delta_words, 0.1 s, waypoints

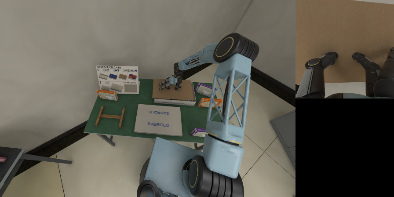R 251 899 713, -4 100 0, -100 -4 8, 33, tips 0 -28 176, 30 127 155, 0 28 179, -30 126 156. Base. Camera 1019, 0 84 55, 100 0 0

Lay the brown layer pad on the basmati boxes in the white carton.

R right 31 down 6 away 19 tipaway 0 close 14t500503499i500500500m500496499r500501499 B500500500
